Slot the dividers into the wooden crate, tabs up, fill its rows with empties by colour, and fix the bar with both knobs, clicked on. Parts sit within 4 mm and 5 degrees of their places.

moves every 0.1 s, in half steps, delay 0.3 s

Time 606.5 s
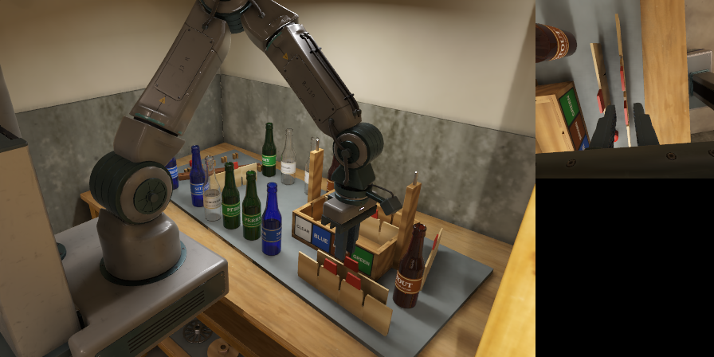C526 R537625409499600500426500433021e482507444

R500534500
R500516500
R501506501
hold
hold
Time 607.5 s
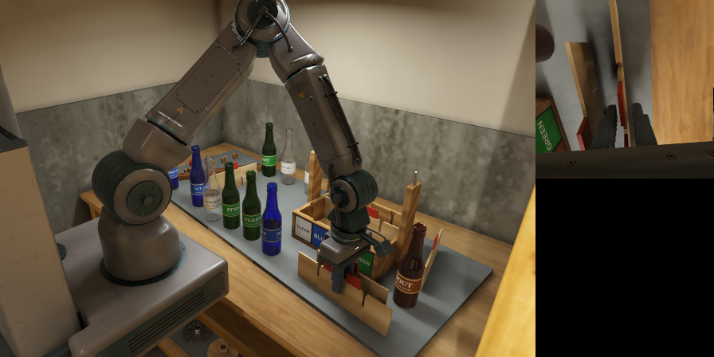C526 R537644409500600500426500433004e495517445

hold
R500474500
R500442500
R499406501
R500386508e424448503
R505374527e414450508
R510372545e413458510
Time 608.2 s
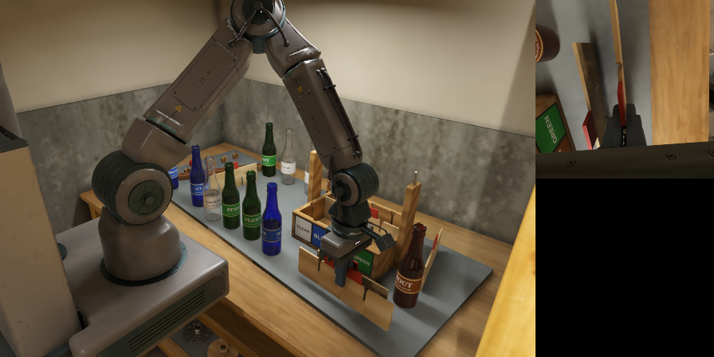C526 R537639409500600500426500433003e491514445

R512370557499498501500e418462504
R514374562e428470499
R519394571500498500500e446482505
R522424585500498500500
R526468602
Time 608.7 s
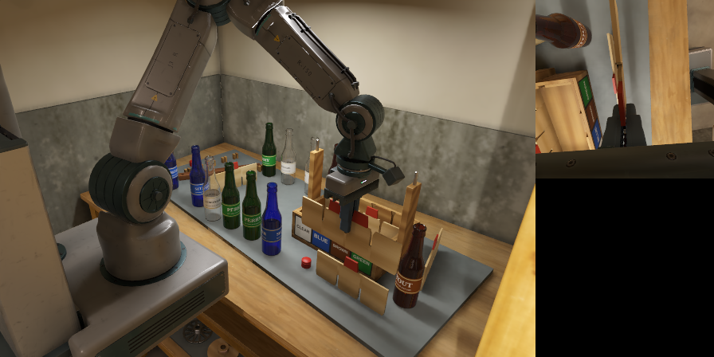C526 R539608417500600500426500433003e470502445

R529512611500496500500
R527560601
R524594587
R520608576500498497500e537560563
R519604569e534562558
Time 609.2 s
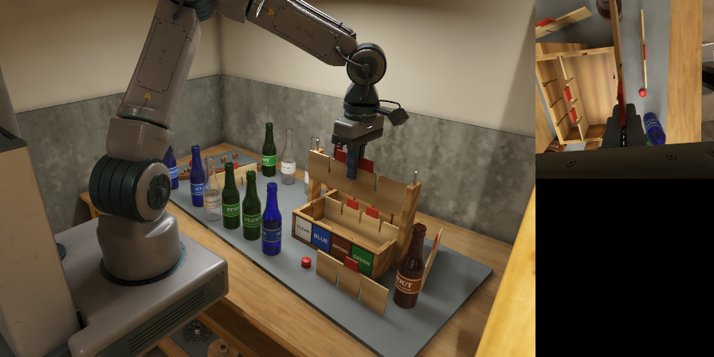C526 R544593439500600500427500431003e464502451

R515580555
R510554536
R505526518
R500510506
hold
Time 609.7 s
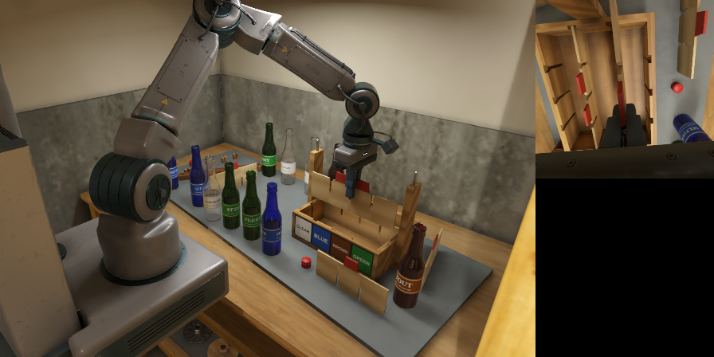C526 R549617458501600499428500430003e472516466

hold
hold
R501516499
R501534499
R500550497
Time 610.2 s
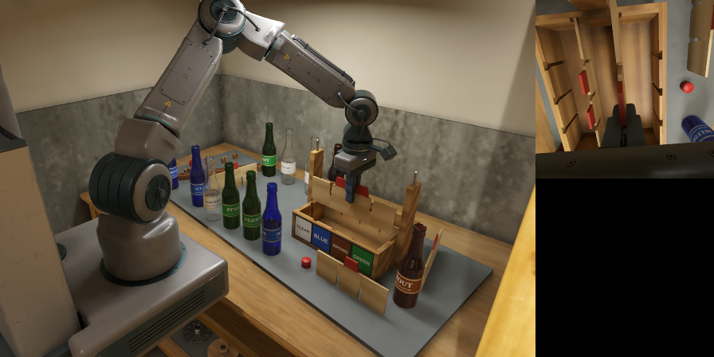C526 R550620460501600499428500430003e473518467

R500558497
R500566500
R500570500
R500558500
R500538500e515522511
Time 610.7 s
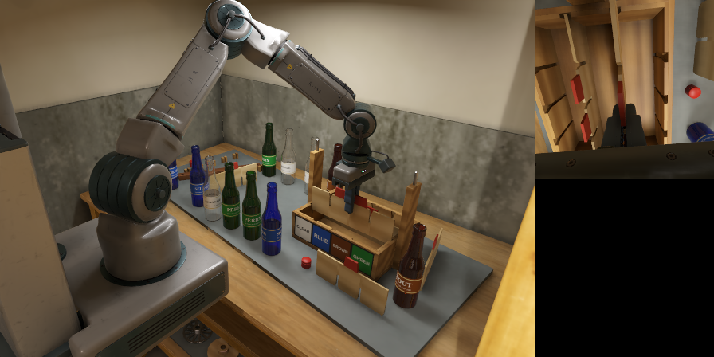C526 R550631460501600499429500430003e478524469

R500516500e507512507
Re503504503
R500502500
hold
R500502500500500500521
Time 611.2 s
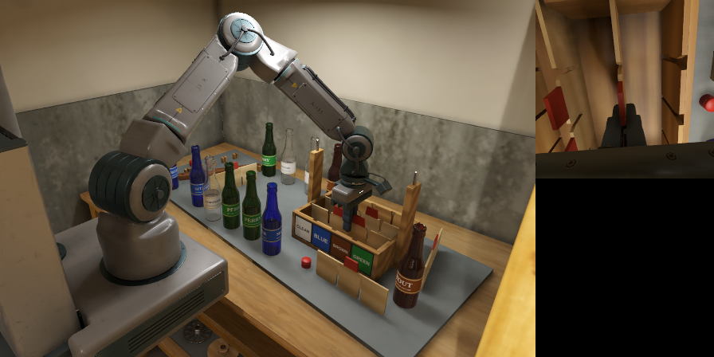C526 R550641460501600500429500430003e481528471

hold
R500500500499500499500
hold
hold
hold
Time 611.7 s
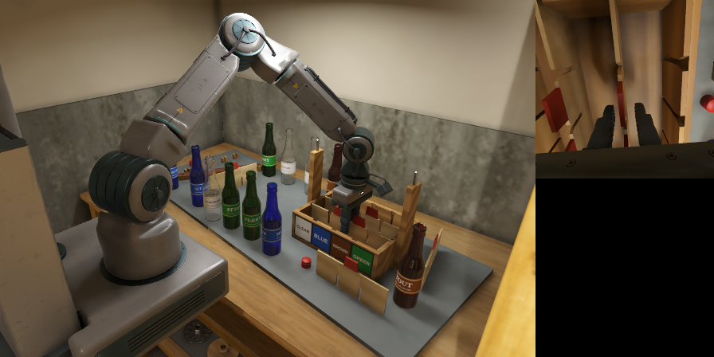C526 R550641460500600500429500430024e482528471

R500476500
R500448497
R497420486
R494410468500500500504e468452473
R490422434e477450463
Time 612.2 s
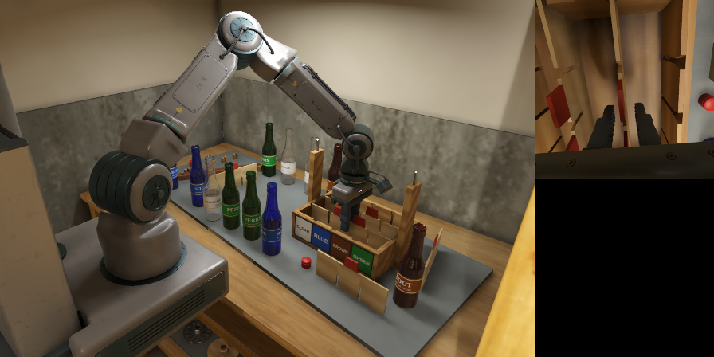C526 R550638460501600500429500430024e481527471

R486444403500502500510e491452454
R483460382e502454445
R483466373e506460443
R482470378500500503500
R482474389500502503500
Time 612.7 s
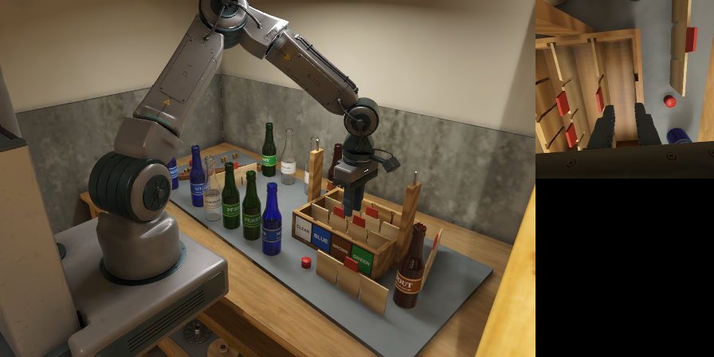C526 R547619442501600500428501431034e475513460

R488480416
R492486444
R495492473
R498498490
hold
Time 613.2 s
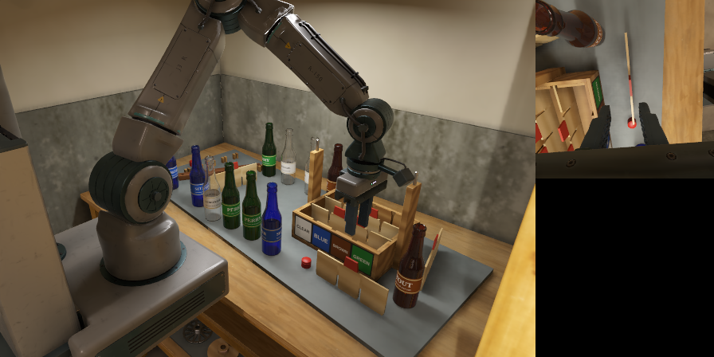C526 R544614418500600501427501431034e477507449

R500500500
hold
R500502500
R500522503
R500546503
R499574501
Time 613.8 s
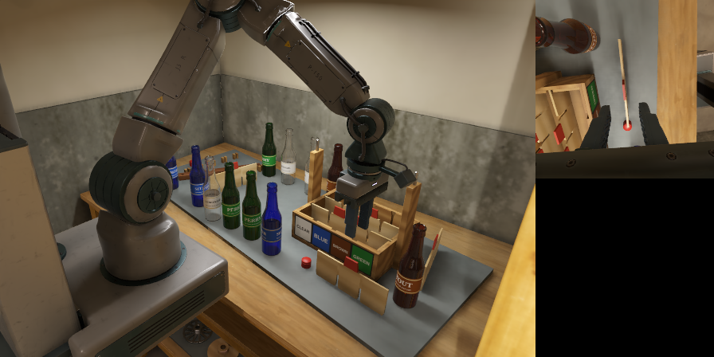C526 R544613416500600500427500431034e477506447

R500590500e550540513
R500598500e556546513
R501594501e554546509
R500574500e544536502
R500552500e530526500
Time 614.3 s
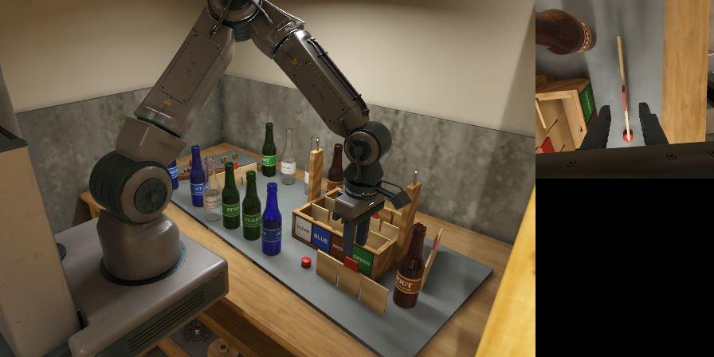C526 R543629416500600500427500431034e487514450

R500530500e517516499
R500516500
hold
hold
hold
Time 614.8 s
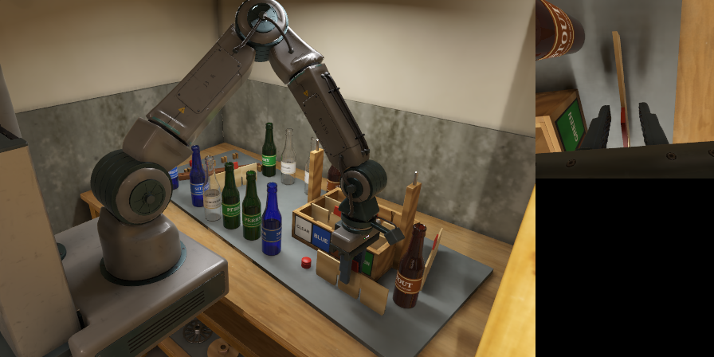C526 R543644416500600500427500431034e495520450

R500500500500498500466
hold
hold
hold
hold
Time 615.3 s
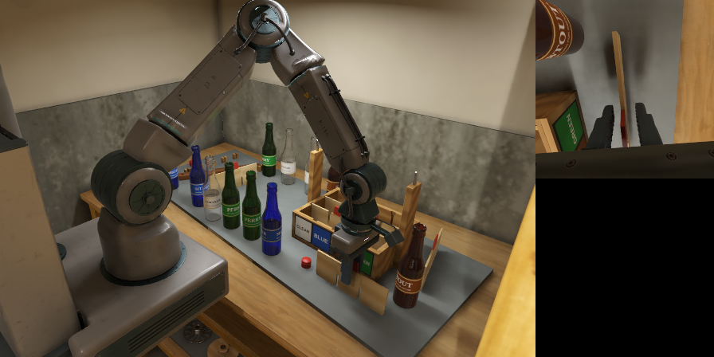C526 R543644416500600500428500431011e495520450

hold
R500474500
R500446503500498500500
R499412516500488500500
R500396533500476500500
R501400558500456500500e427452503
R501420579500440500500
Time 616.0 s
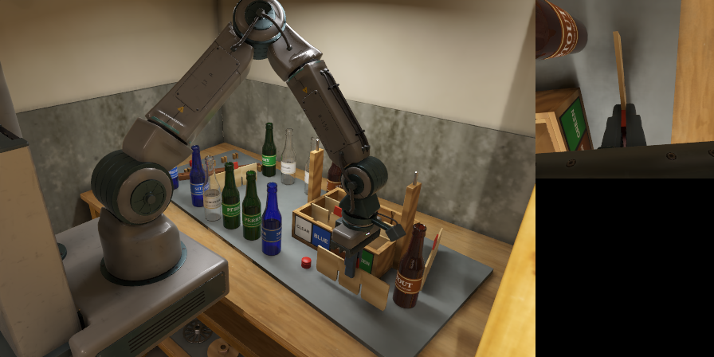C526 R543637417500600500429500430003e489515450

R501442596499428501500
R503458606500422500500
R503470609500418500500
R503476609500416500500
R502484607500416500500
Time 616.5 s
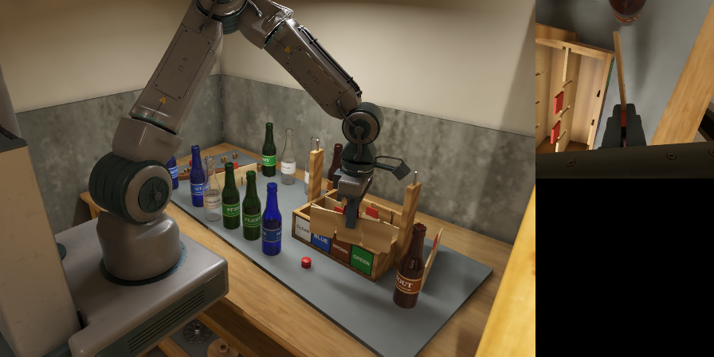C526 R544617432500600500462500407003e475506450

R502492607501418499500e494508519
R502504602501424499500
R503512595500430500500
R503518573500444500500
R504516549501462499500
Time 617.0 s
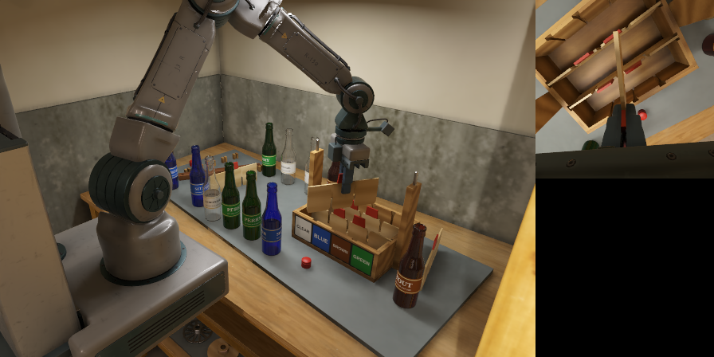C526 R544612460500600499534499406003e471506452

R500510524501482499500
hold
R500500500
R501500499500500500500
R500504500
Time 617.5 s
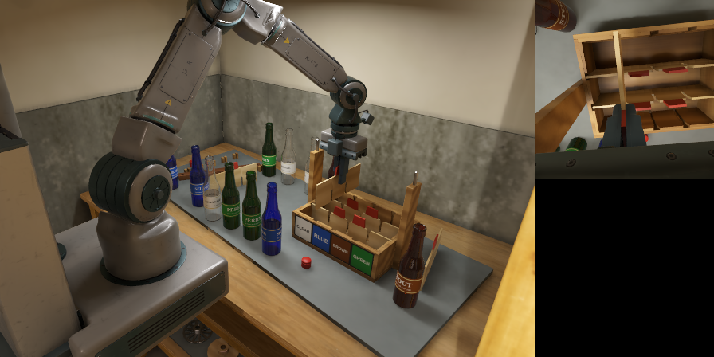C526 R545615476501600500570499429003e473509457

R502522504
R503540506
R503546506
R500542503
R499546499
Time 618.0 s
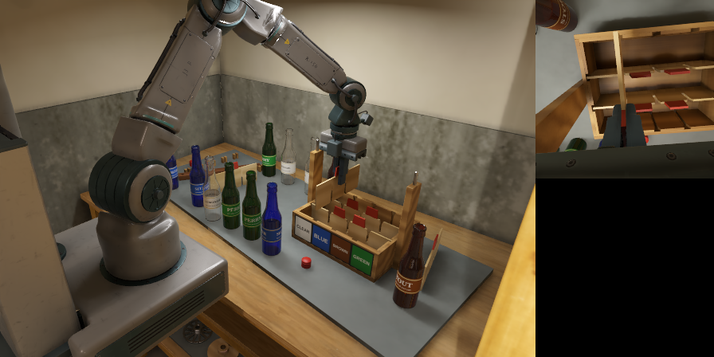C526 R545617477501600500570499429003e473510457

R501556499
R501566499
R500568500
R500556500
R500536500e512522514
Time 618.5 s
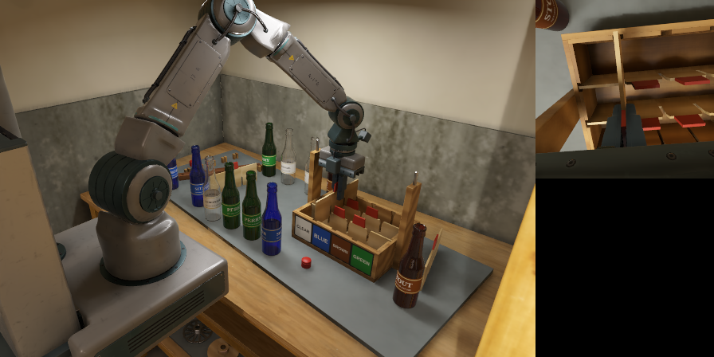C526 R545629477501600500570499429003e478516461

R500516500
hold
R500502500
hold
hold
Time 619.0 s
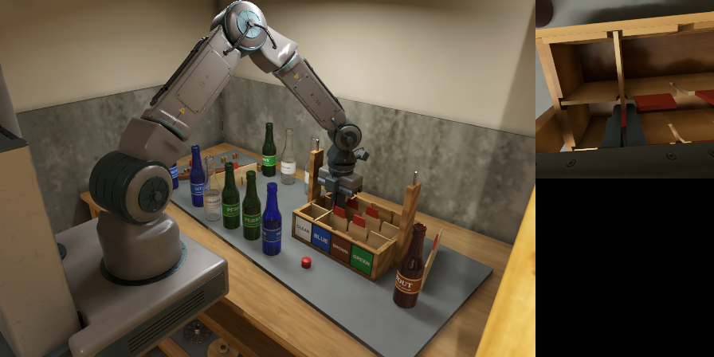C526 R545641477501600500570499429003e483522464

R500502500501500499521
hold
hold
R500498500
hold
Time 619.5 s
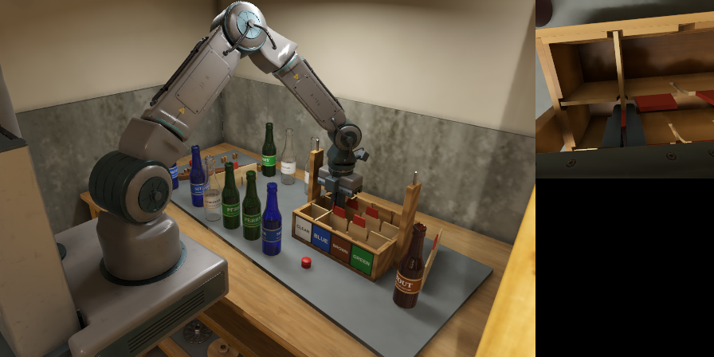C526 R545641477501600499570499429014e483522464

hold
hold
R500476500
R503448500
R514422499
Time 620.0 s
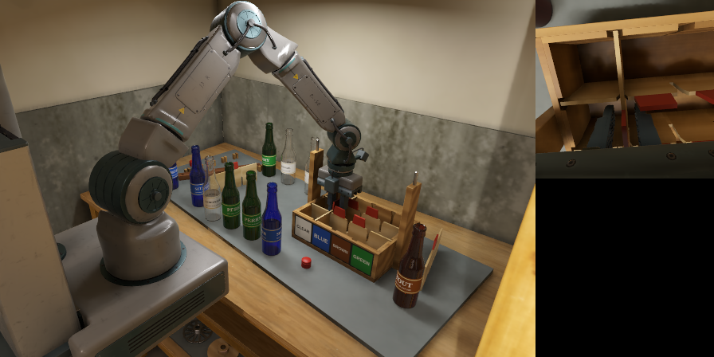C526 R545641477501600500570499429024e482522464

R533412500503498500500
R569424498507496501500
R602444493510494501503
R622462482511492502500e575538474
R623468472511490502504
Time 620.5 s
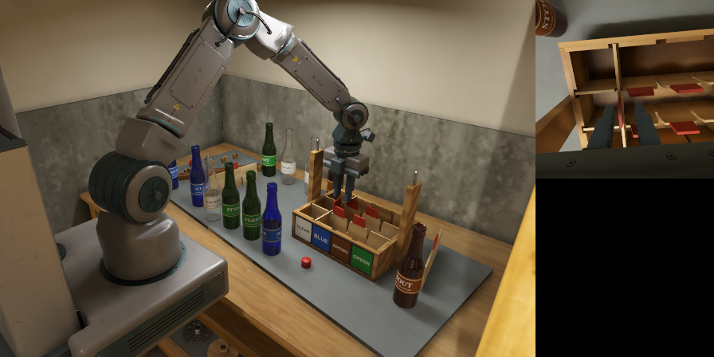C526 R550626478501600501571500430024e479516460

R617468455514490502500
R609468437516490501500
R597468418516490501500
R584468409514490502500
R566468398514490502500
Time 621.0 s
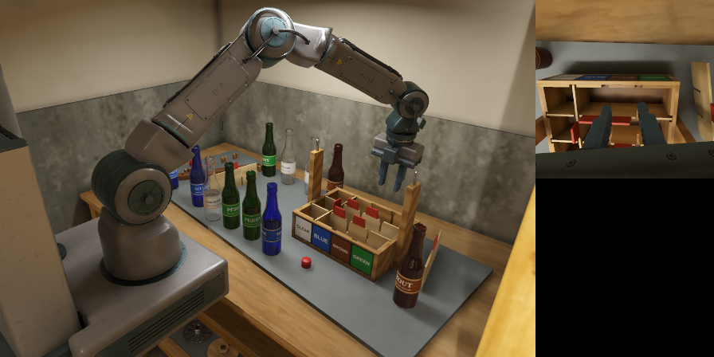C526 R579616471499599511576508435031e497524452

R553476389514492502500
R535498391511492502500e537522433
R522520401510492501500e532524445
R512530427507494501500
R506524449
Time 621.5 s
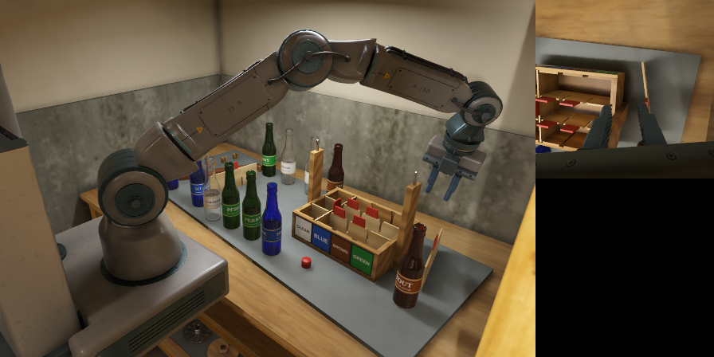C526 R597609445495597523581518443031e513531432

R502514474
R501506493500500500500
hold
R500500500
R499502501
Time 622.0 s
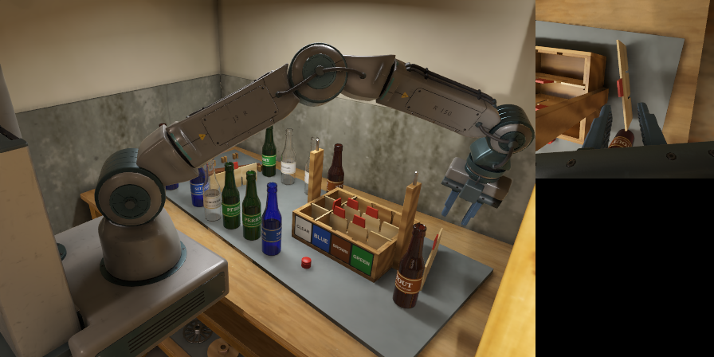C526 R600614431493596527582521447031e519536422

R495518506
R491542513
R490570520
R493588526
R493596526
R493590526
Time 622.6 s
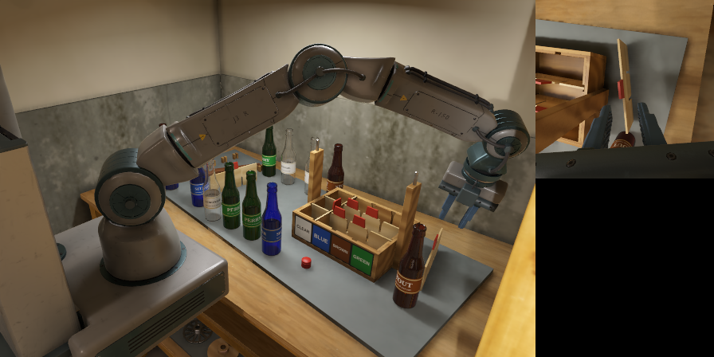C526 R599618432493596527582521447031e519537423

R494572522
R496552516
R498530509
R499514504
hold
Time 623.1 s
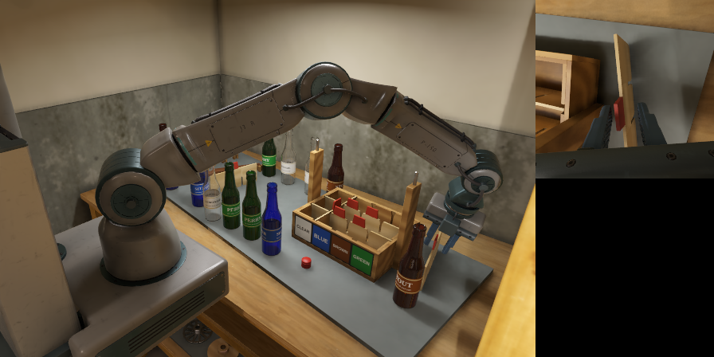C526 R597640438493596527582521447031e522545427

R500500500
R500500500500500500469
hold
hold
hold
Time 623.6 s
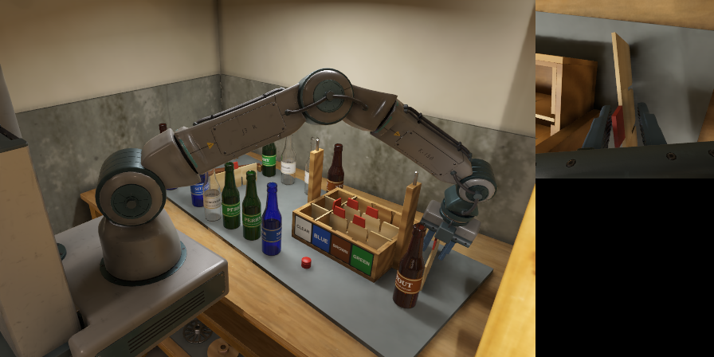C526 R597644439493596527582521447031e523547427

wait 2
R500474500
R500444500
R500408500e479456505
R499386499
R500368500
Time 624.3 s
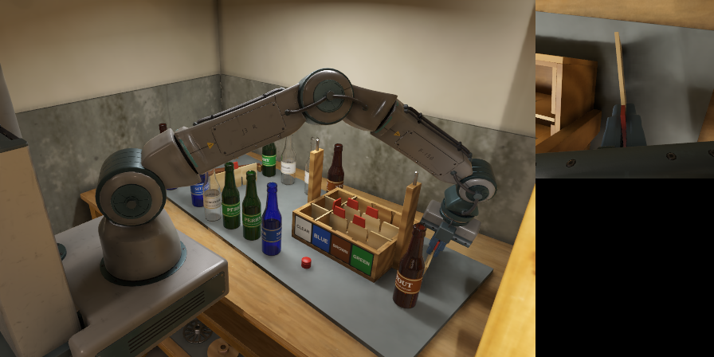C526 R597643440493596527582521447003e523546427

R499362499
R499362501
R499364501
R496366502
R489372503499502499500
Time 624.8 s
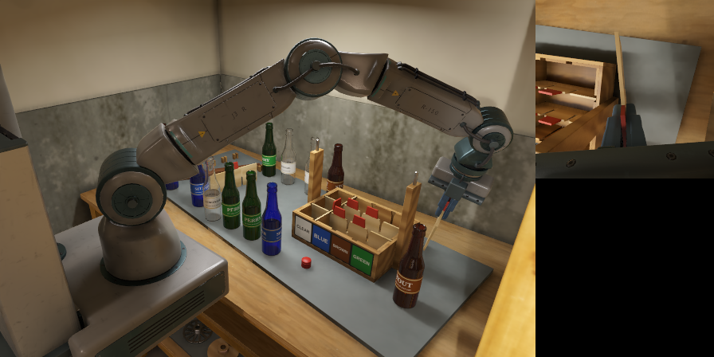C526 R597614439493596527582521447003e516533427

R464392519497508494500e446440518
R435418538494514489500
R409452555489518485500
R401484555487520485500
R413532548488518486500
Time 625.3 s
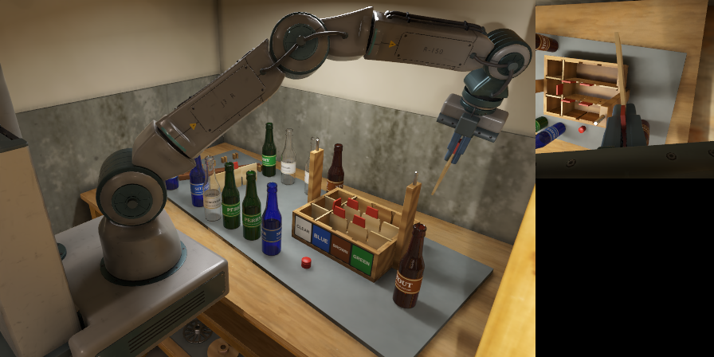C526 R594581441495596526581519445003e509522426

R432574538491514489500
R452608526493510493500
R467624518496508496500
R478626512497506497500
R486618509497504497500
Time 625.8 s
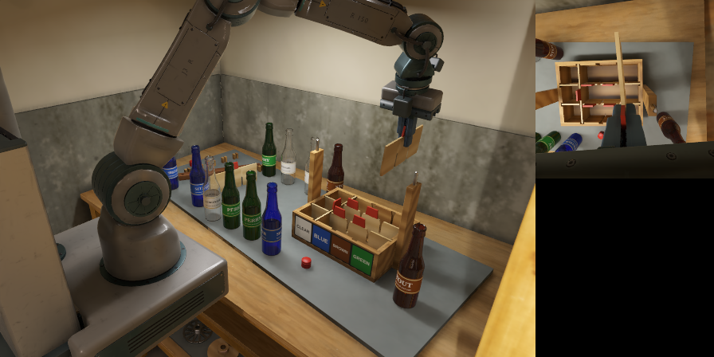C526 R571585454512598517573503432003e480502435

R492592503e525526526
R496562502
R499530499
hold
hold
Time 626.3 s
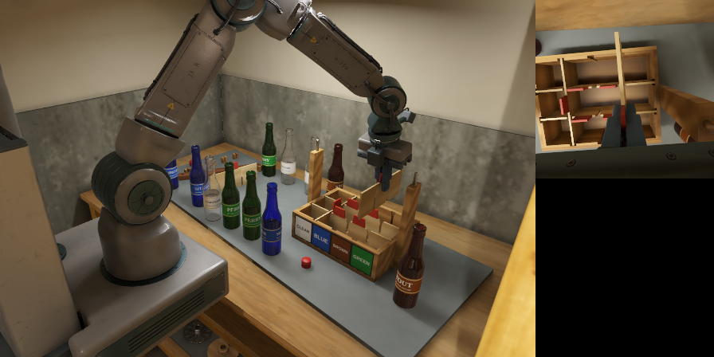C526 R567611456515598513570499429003e484507441

hold
hold
R501522501
R501544501
R500552500
R500544500
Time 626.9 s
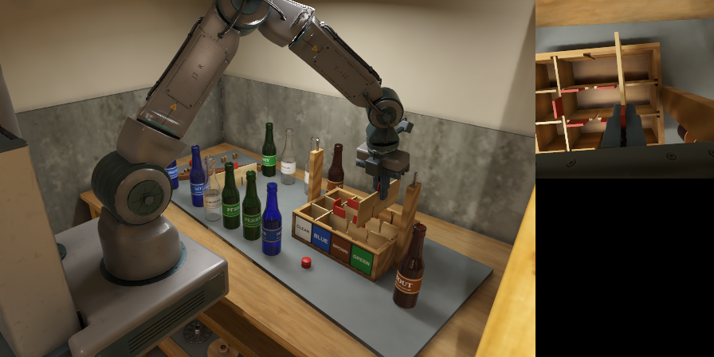C526 R567616456515598514570499429003e486508442

R500546500501500501500
R500556500
R501566501
R500568500
R500554500
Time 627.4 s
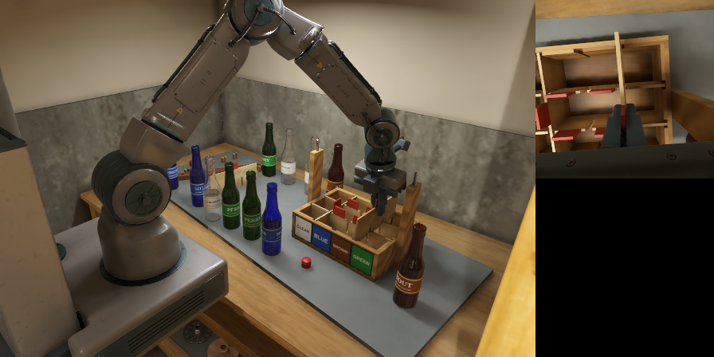C526 R567628456514598514570500429003e491513443

R500538500
R500516500
R501506499
hold
hold
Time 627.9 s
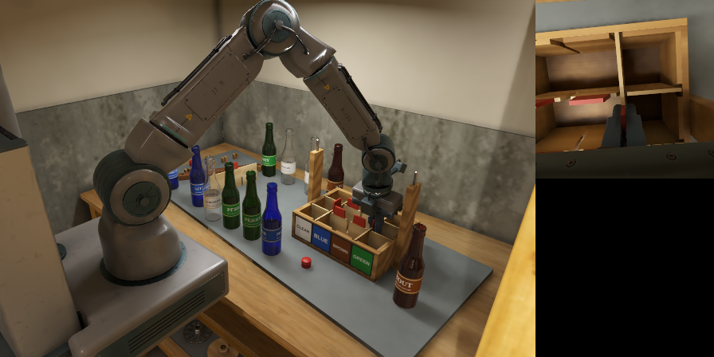C526 R567641456514598514570500429003e498519443

R500500500
hold
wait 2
R500500500500500500521
hold
hold
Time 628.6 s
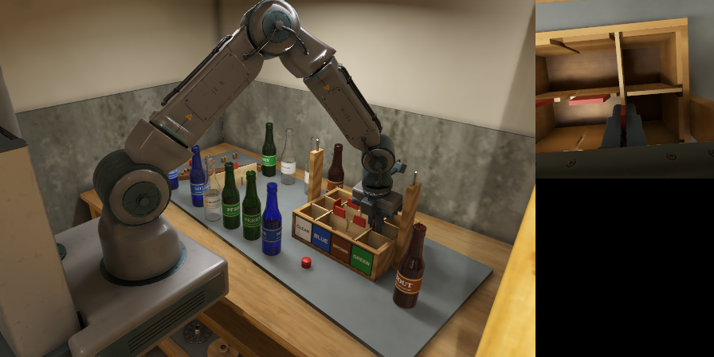C526 R567641456514598514570500429003e498519443

R500500500
hold
hold
R500474500
R497446500
R483416504
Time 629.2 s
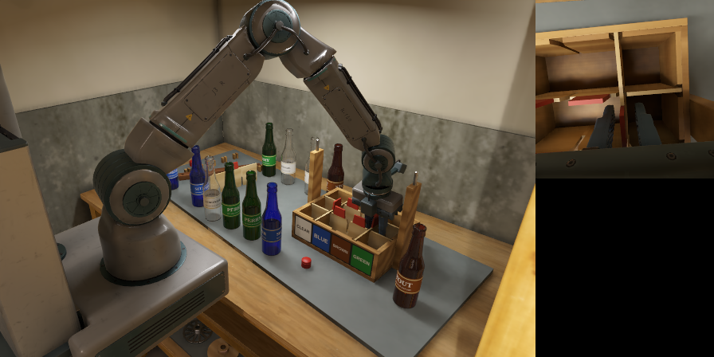C526 R567641456514598514570500429024e498519443

R461408510499502501500
R426422525497502503500
R394448536496504504500
R375468545496504504500
R371476552496504504504
